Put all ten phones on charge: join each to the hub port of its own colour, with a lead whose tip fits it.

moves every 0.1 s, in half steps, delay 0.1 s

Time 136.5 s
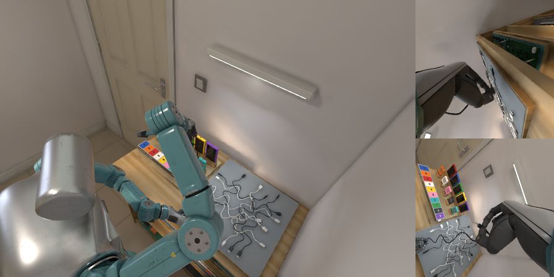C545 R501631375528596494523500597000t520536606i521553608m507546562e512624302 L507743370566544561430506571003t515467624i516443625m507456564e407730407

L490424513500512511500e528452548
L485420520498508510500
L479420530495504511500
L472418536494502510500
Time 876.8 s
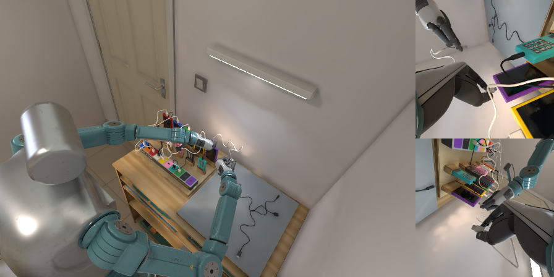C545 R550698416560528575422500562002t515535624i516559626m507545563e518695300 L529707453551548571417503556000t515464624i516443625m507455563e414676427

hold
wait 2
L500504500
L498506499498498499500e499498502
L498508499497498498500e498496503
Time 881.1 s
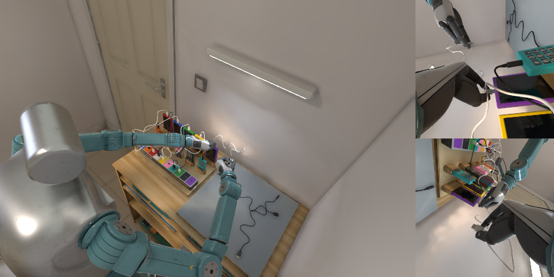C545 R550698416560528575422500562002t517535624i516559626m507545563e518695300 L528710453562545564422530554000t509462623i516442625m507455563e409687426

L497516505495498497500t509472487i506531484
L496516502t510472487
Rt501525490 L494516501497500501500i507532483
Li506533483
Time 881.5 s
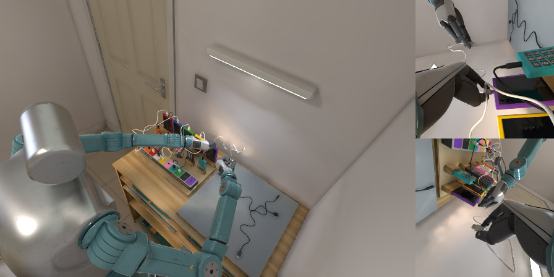C545 R550698416560528575422500563002t516535624i516559626m507545563e518695300 L528710452563545564422533553000t506459621i517442626m507455563e409688426

L496514507499498502500t512474488
hold
hold
hold
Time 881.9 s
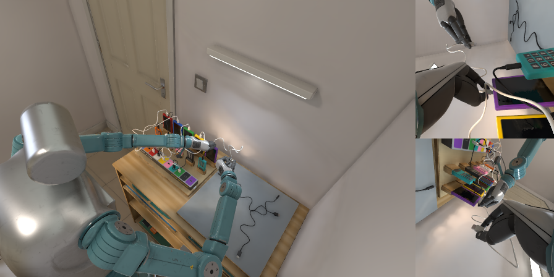C545 R550698416560528575422500563002t515535624i516559626m507545563e518695300 L528711452563545563422534553000t505458621i516442626m507455563e409689425

hold
hold
L494512508
L492512509
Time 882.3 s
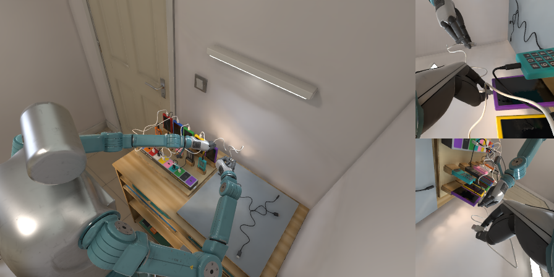C545 R550698416560528575422500563002t515535624i516559626m507545563e518695300 L528711452563545563422534553000t505458621i516442626m507455563e409689425

L492512509
hold
L493512510
hold
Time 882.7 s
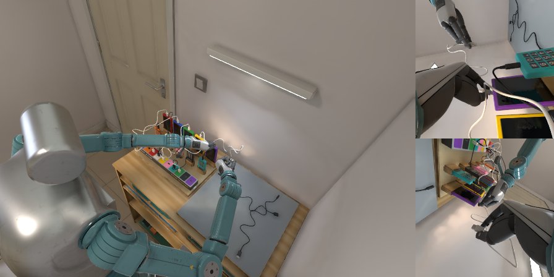C545 R550698416560528575422500563002t515535624i516559626m507545563e518695300 L528711452563545563422534553000t504457621i516442626m507455563e408689426

hold
L494512508
hold
hold
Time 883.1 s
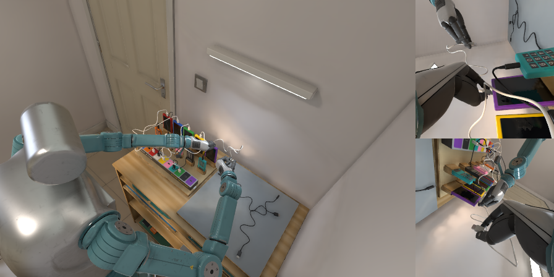C545 R550698416560528575422500563002t515535624i516559626m507545563e518695300 L528711452563545563422534553000t504457621i516442626m507455563e408689426

L493512510
L492512512
hold
hold
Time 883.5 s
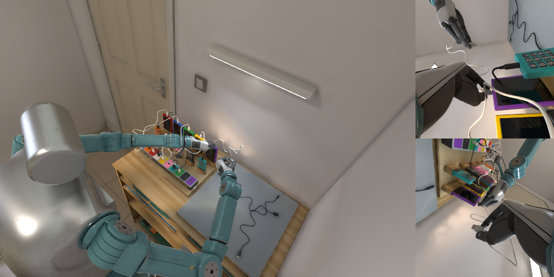C545 R550698416560528575422500563002t515535624i516559626m507545563e518695300 L527711452563545563423534553000t504456620i516441626m507455563e408689426

hold
L491512513
hold
Rt503526490 L493512514
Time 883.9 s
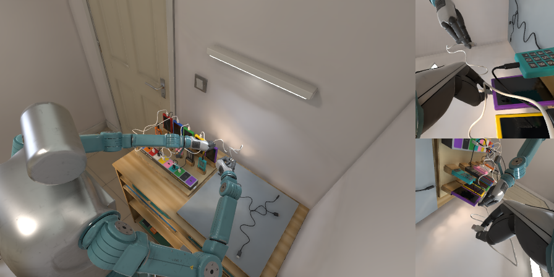C545 R550698416560528575422500563002t515535624i516559626m507545563e518695300 L527711452563545563423534553000t504456620i516441626m507455563e408689426

L493514514
hold
hold
hold
L491512513
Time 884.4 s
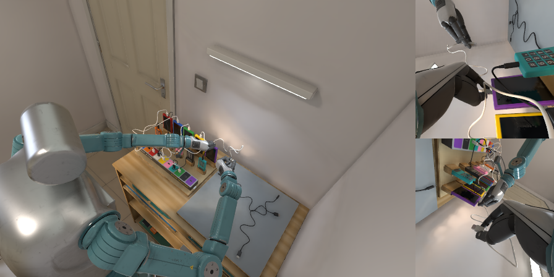C545 R550698416560528575422500563002t516535625i516559626m507545563e518695300 L527711453563545563423534553000t504456620i516441626m507455563e408689426

L488514514
hold
hold
Li506536481
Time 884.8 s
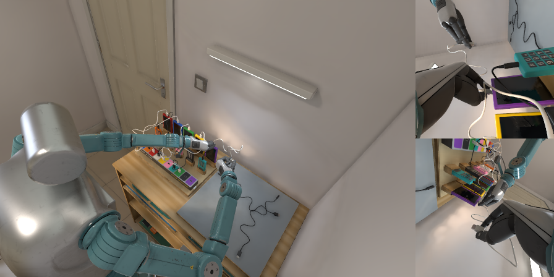C545 R550698416560528575422500563002t516535625i516559626m507545563e518695300 L527711453564545563423534553000t504455620i516440626m507455563e407689426

hold
hold
hold
L490514515
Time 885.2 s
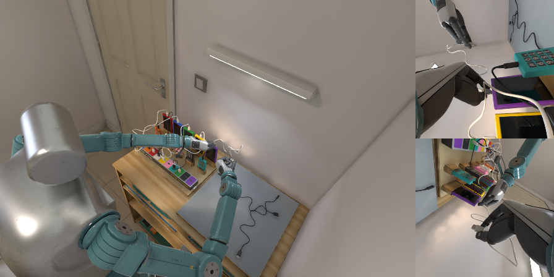C545 R550698416560528575422500563002t516535625i516559626m507545563e518695300 L527711453564545563423534553000t504455620i517440626m507455563e407689426

hold
L490514518
hold
hold
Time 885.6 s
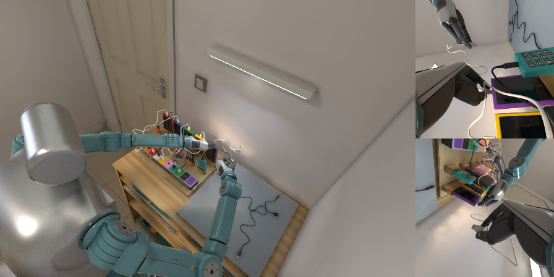C545 R550698416560528575422500563002t516535625i516559626m507545563e518695300 L527711453564545563423535554000t504454620i517440627m507455563e407689426

hold
hold
L490516518
hold
hold
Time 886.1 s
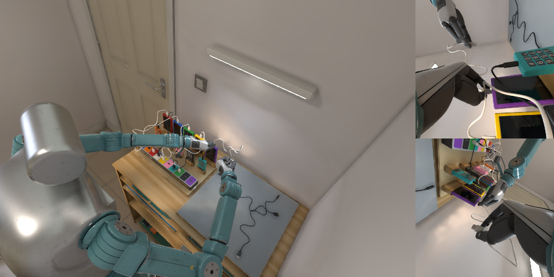C545 R550698416560528575422500563002t516535625i516559626m507545563e518695300 L527711453564545563423535554000t504454620i517440627m507455563e407689427

L490516518
hold
hold
hold
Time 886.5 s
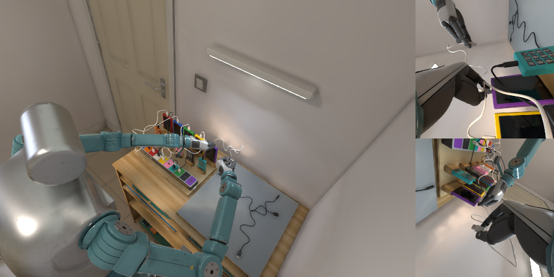C545 R550698416560528575422500563002t516535625i516559626m507545563e518695300 L527711453564545563423535554000t504454620i517440627m507455563e407689426

L494510508501498503500t513480491i505534483
L499504502t513484494i504531486
L499500502504500505500t513486495i504528488
L498496503508500513500t513487496i503525489
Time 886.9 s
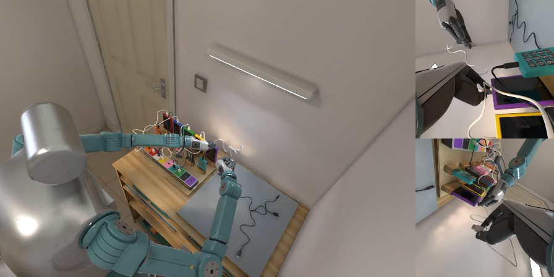C545 R550698416560528575422500562002t516535625i516559626m507545563e518695300 L527711452563545563423534554000t504455620i517441626m507455563e408689426

L497494505512500518500t513487496i503523490
L498494503514500519500t513487496i503522491
Rt504526489 L499494502512500518500t512487496i502520492
L499496502510498517500
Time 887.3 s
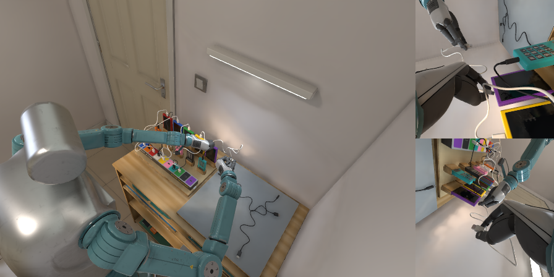C545 R550698416560528575422500562002t516535625i516559626m507545563e518695300 L527710453558547567420520556000t506458622i522445626m507455563e409683429

L500496500506500509500i498516493
hold
Lt512485496
hold
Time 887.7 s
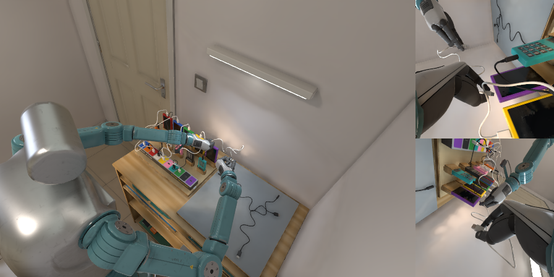C545 R550698416560528575422500562002t517535625i516559626m507545563e518695300 L527709453555547569419513557000t504461622i516445625m507455563e410680430

hold
hold
hold
hold
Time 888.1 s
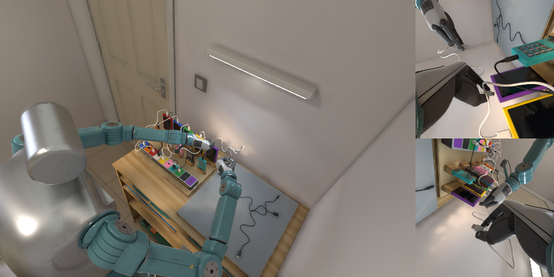C545 R550698416560528575422500562002t517535625i516559626m507545563e518695300 L527709453555547569419513557000t505462623i516445625m507455563e410680430

L501498498t511486497i502514495
Lt511488497i502512495
L500496500t511488497i502511496
Lt510488497
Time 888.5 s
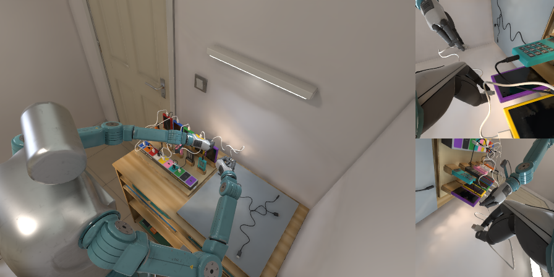C545 R550698416560528575422500562002t517535625i516559626m507545563e518695300 L527709453555547568419513557000t507464624i516445626m507455563e410680430

L500498500t509488497i502511496
Lt507488497i501510496
Lt506489497
hold
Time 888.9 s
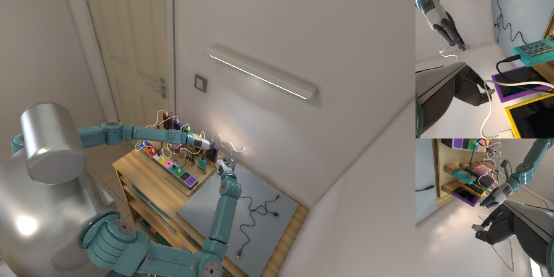C545 R550698416560528575422500562002t517535625i516559626m507545563e518695300 L527709453555547569419513557000t510465624i516443626m507455563e410679430

Li502511497
hold
hold
Li501511496
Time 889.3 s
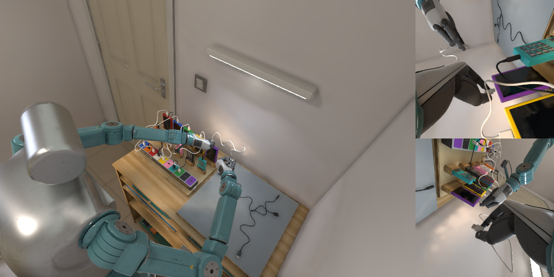C545 R550698416560528575422500562002t517535625i516559626m507545563e518695300 L527709453555547569419513557001t511465624i516443626m507455563e410679430

hold
L500500500502500501500t505485496i502514495m500500501
L501502498506500499500t506478492i504521491
L502502497509500497500t506476491i504523490
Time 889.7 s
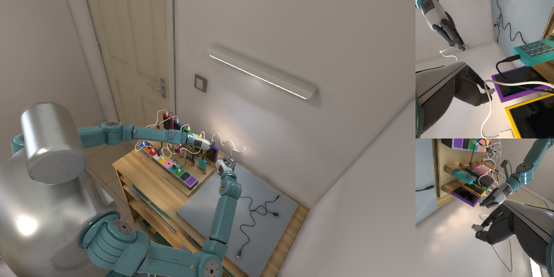C545 R550698416560528575422500562002t517535625i516559626m507545563e518695300 L527709453555547569419512557000t511465624i516443626m507455563e410679430

Rt502525490 L506504495515500496500
L506502495518500495500m500500499
L504502493517500497500
L502502497511500498500
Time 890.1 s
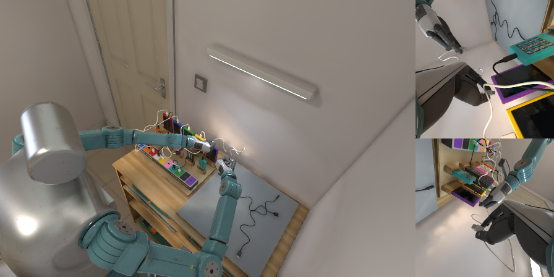C545 R550698416560528575422500563002t516535625i516559626m507545563e518695300 L528709452557538573419509558000t507462623i518445626m507455563e410683427

hold
hold
hold
hold
